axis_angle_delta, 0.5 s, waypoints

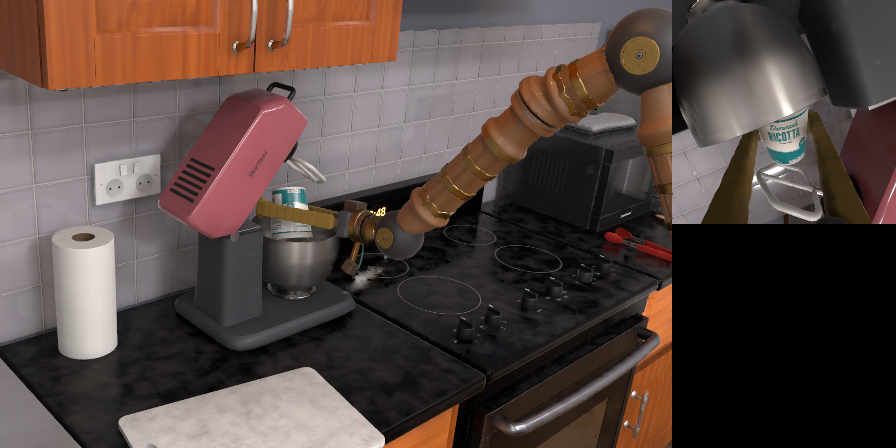R 1008 173 222, 99 9 -14, -6 97 24, 87. Camera -183 1186 806, 66 -66 -36, -68 -73 8

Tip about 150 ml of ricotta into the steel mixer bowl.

position: 1.4 2.1 3.6; rotation: -0.34 0.48 -0.81 0.3; gripper: 7.6
